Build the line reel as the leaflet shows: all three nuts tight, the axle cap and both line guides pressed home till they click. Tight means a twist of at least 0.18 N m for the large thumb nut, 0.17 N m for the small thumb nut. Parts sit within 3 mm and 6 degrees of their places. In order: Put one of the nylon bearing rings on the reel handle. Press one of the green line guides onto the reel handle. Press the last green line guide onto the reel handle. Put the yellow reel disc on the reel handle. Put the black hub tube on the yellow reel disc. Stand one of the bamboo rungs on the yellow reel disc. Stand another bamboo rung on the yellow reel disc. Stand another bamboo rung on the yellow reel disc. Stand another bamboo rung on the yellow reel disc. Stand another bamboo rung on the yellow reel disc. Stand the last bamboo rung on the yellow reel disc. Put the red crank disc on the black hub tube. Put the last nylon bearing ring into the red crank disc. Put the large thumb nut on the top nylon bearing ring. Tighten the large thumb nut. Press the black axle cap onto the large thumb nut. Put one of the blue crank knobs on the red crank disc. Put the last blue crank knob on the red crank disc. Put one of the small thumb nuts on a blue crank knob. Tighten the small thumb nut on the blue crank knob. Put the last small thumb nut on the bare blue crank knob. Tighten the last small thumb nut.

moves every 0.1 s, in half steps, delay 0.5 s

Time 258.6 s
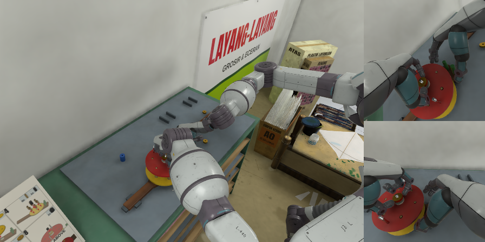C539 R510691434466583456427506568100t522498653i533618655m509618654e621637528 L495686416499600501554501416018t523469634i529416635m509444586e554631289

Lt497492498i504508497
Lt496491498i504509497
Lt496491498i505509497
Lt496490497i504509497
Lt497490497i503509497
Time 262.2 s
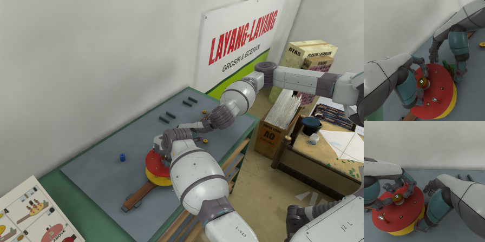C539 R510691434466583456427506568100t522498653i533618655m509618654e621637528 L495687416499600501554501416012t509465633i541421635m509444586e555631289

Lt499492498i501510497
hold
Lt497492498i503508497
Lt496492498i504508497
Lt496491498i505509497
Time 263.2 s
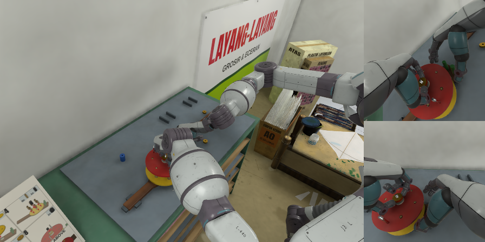C539 R510691434466583456427506568100t522498653i533618655m509618654e621637528 L495686416499600501554501416013t522466634i529420635m509444586e555631289

Lt497501500i503498500
Lt496503500i503497500
Lt499503500i500496500
Lt506504500i495495500
Lt512504500i489494500
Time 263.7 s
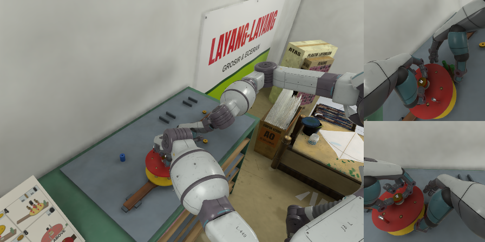C539 R510691434466583456427506568100t522498653i533618655m509618654e621637528 L495686416499600501554501416007t513462634i538424635m509444586e555631289

Lt514504500i487496500
Lt510501499i491499499
Lt505497499i495504499
Lt502493498i499509498
Lt501491498i500510498
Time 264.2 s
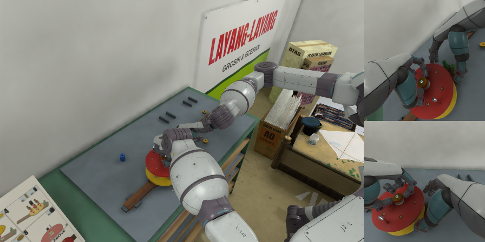C539 R510691434466583456427506568100t522498653i533618655m509618654e621637528 L494687416499600501554501416013t511465634i540420635m509444586e554631289

Lt499492498i501509498
Lt498492498i502508497
Lt497491498i504508497
Lt496491497i505508497
Lt495490497i505509497
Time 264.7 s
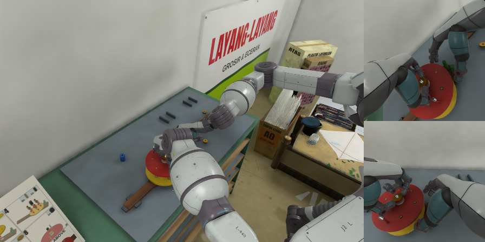C539 R510691434466583456427506568100t522498653i533618655m509618654e621637528 L495687416499600501554501416015t525467633i526419635m509444586e555631289

Lt496490497i505510497
Lt497489498i504510497
Lt498489498
hold
Lt497500500i502500500
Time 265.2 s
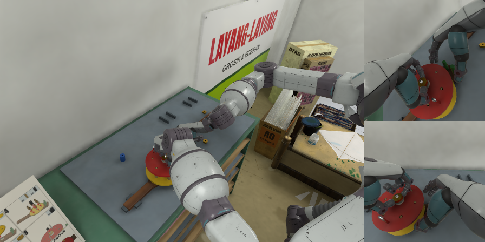C539 R510691434466583456427506568100t522498653i533618655m509618654e621637528 L495686416499600501554501416013t520465633i531420635m509444586e555631289

Lt497503500i504497500
L498502500t498504500i503496500
Lt503504500i498495500
Lt510504500i491494500
Lt514504500i487495500
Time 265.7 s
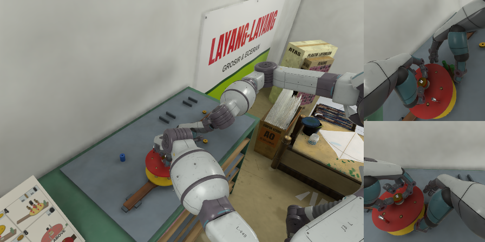C539 R510691434466583456427506568100t522498653i533618655m509618654e621637528 L495686416499600501554501416006t512461634i539424635m509444586e555631289

Lt512502500i489498500
Lt507499499i494503499
Lt503494498i498507498
Lt501491498i500510498
Lt499492498
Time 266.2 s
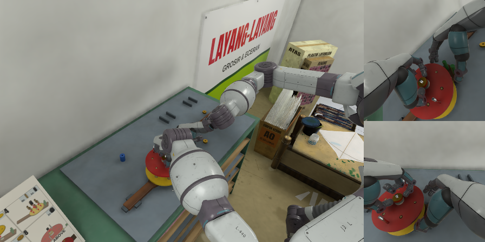C539 R510691434466583456427506568100t522498653i533618655m509618654e621637528 L495687416499600501554501416016t516467634i536417635m509444586e555631289

Lt498492498i502508498
Lt497492498
Lt496492498i504508497
Lt495491498i504509497
Lt495490497i505509497
Lt496489497i504509497
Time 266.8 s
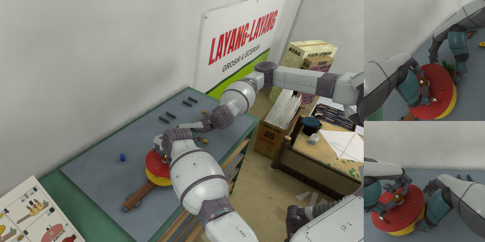C539 R510691434466583456427506568100t522498653i533618655m509618654e621637528 L495687416499600501553501416014t525466633i527420635m509444586e555631289

Lt497489497i503509497
Lt498490498
Lt496498500i502501500
Lt496502500i503498500
Lt497503500i503496500
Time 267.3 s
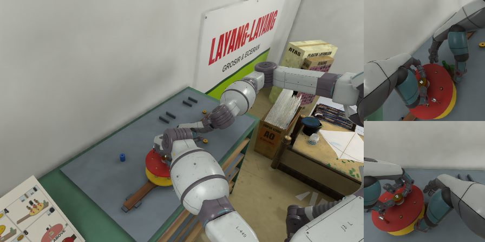C539 R510691434466583456427506568100t522498653i533618655m509618654e621637528 L495686416499600501554501416011t518465634i533422635m509444586e555631289

Lt501503500i500495500
Lt507504500i493494500
Lt513504500i488495500
Lt513503500i487496500
Lt509500499i492500499
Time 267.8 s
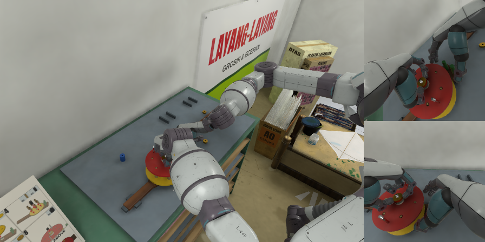C539 R510691434466583456427506568100t522498653i533618655m509618654e621637528 L495686416499600501554501416008t510463634i540424635m509444586e555631289

Lt505496499i497505499
Lt502492498i500510498
Lt500491498i501510498
Lt499492498
Lt498492498i502508498
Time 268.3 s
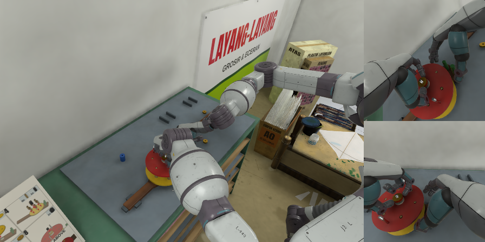C539 R510691434466583456427506568100t522498653i533618655m509618654e621637528 L495687416499600501554501416017t521468634i530416635m509444586e555631289

Lt497492498i503508498
Lt496491497i505508497
Lt495490497i505509497
Lt495490497i504509497
Lt496489497i503510497
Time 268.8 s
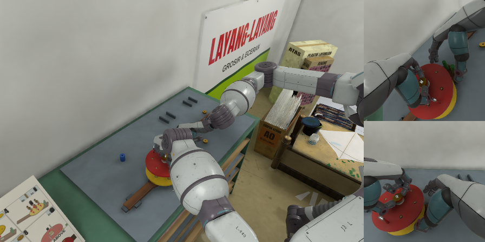C539 R510691434466583456427506568100t522498653i533618655m509618654e621637528 L495687416499600501554501416014t524466634i527420635m509444586e555631289

Lt498489498
Lt497497500i503502500
Lt497500500i503499500
Lt497502500i504497500
Lt499503500i501496500
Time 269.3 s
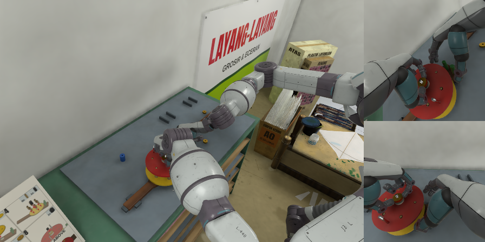C539 R510691434466583456427506568100t522498653i533618655m509618654e621637528 L495687416499600501554501416010t515464634i535423635m509444586e555631289

Lt505503500i496495500
Lt511504500i490494500
Lt514504500i487495500
Lt511502499i490498499
Lt506498499i495503499
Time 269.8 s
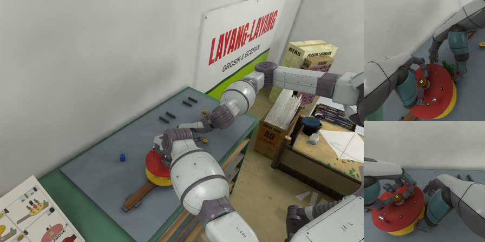C539 R510691434466583456427506568100t522498653i533618655m509618654e621637528 L495687416499600501554501416010t510464634i542423635m509444586e555631289

Lt502493498i499508498
Lt501491498i500510498
Lt499492498
Lt498492498i502508498
Lt497492498i503508498
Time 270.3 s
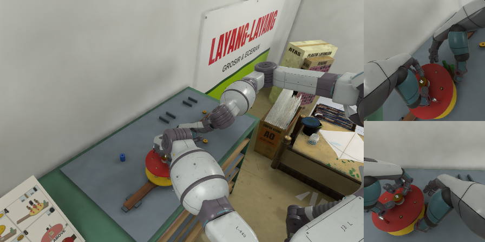C539 R510691434466583456427506568100t522498653i533618655m509618654e621637528 L495687416499600501554501416018t524468633i528416635m509444586e555631289

Lt496491498i504508498
Lt495491497i504508497
Lt495490497i505509497
Lt496489497i504509497
Lt497489498i503509498
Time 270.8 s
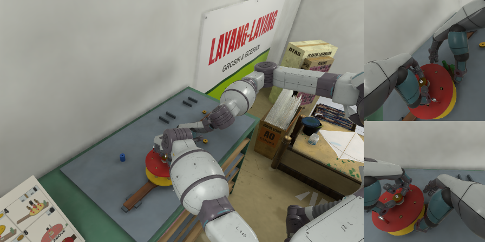C539 R510691434466583456427506568100t522498653i533618655m509618654e621637528 L495686416499600501554501416013t524466634i528420635m509444586e555631289

Li501508498
Lt497499500i503500500
Lt496502500i503497500
Lt497503500i503496500
Lt502503499i499495500
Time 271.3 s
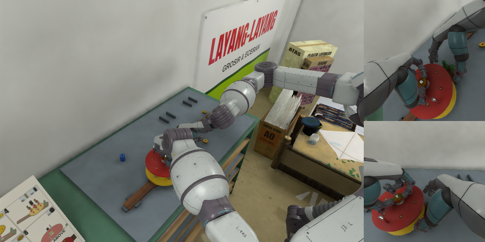C539 R510691434466583456427506568100t522498653i533618655m509618654e621637528 L495686416499600501554501416009t514463633i537424635m509444586e555631289

Lt509504500i492494500
Lt513504500i487494500
Lt513503500i488496500
Lt508500499i493501499
Lt503495499i497507499
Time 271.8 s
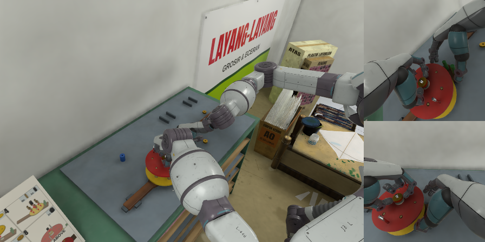C539 R510691434466583456427506568100t522498653i533618655m509618654e621637528 L495687416499600501554501416011t509464634i542422635m509444586e555631289

Lt501492498i500510498
Lt499491498i501509498
hold
Lt498492498i503507498
Lt497492498i504508498
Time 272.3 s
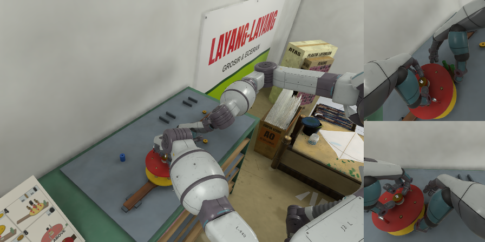C539 R510691434466583456427506568100t522498653i533618655m509618654e621637528 L495687416499600501554501416017t525468633i527417635m509444586e555631289

Lt496491497i505508497
Lt495491498i504509497
Lt495490498i503509497
Lt496489498i502509497
Li501509497
Lt497498500i503502500
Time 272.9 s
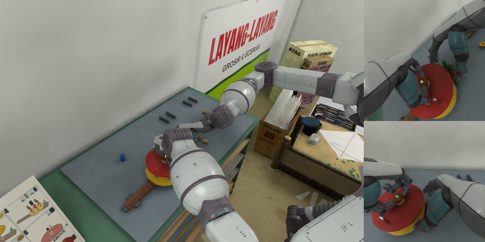C539 R510691434466583456427506568100t522498653i533618655m509618654e621637528 L495686416499600501554501416013t522466634i530420635m509444586e555631289

Lt497501500i504498500
Lt497503500i504496500
Lt500503500i501496500
Lt506503499i495495500
Lt512504500i489495500
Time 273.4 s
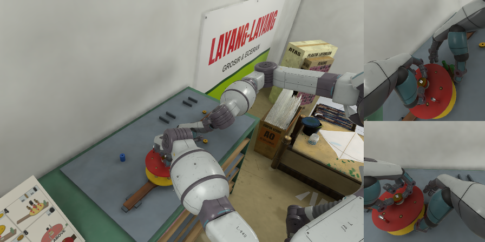C539 R510691434466583456427506568100t522498653i533618655m509618654e621637528 L495686416499600501554501416007t512462634i538424635m509444586e555631289

Lt514503500i487495500
Lt510501500i491499500
Lt505497499i495504499
Lt502493498i499509498
Lt501491498i500510498
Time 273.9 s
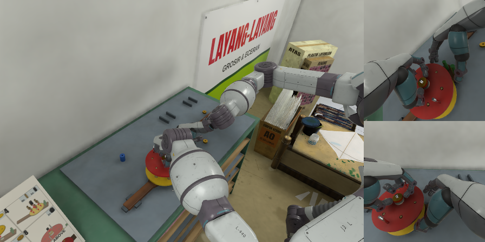C539 R510691434466583456427506568100t522498653i533618655m509618654e621637528 L495687416499600501554501416013t511465634i540420635m509444586e554631289

Lt499492498i501508498
L500500500t498492498i502507498
Lt497492498i504507497
Lt496492497i505508497
Lt495491497i505509497
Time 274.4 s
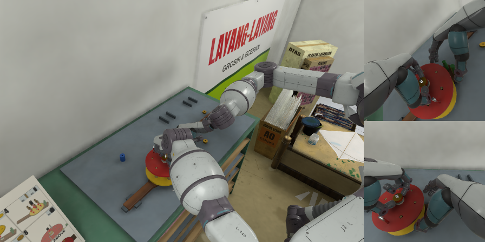C539 R510691434466583456427506568100t522498653i533618655m509618654e621637528 L495687416499600501554501416014t525467633i527419635m509444586e555631289

Lt495490497i504509497
Lt496490498i503509497
Lt497489498i501509497
Li500508498
Lt497499500i503499500
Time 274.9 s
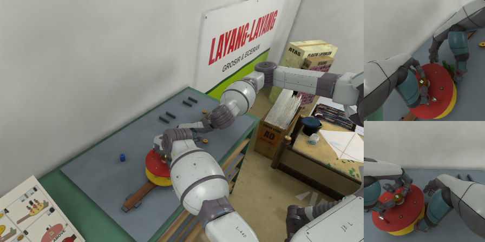C539 R510691434466583456427506568100t522498653i533618655m509618654e621637528 L495687416499600501554501416012t522465634i531421635m509444586e555631289

Lt497503500i504496500
Li502495500
Lt503503500i497495500
Lt510504500i491495500
Lt514504500i487495500
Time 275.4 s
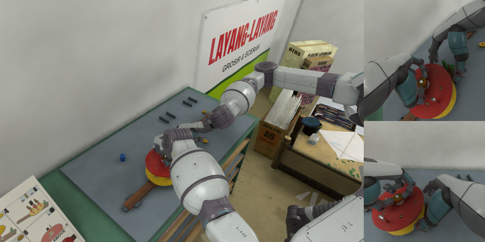C539 R510691434466583456427506568100t522498653i533618655m509618654e621637528 L495686416499600501554501416007t512462634i539425635m509444586e555631289

Lt512502500i489498500
Lt507499499i494502499
Lt503495498i498507498
Lt501492498i500510498
Lt499492498i501509498
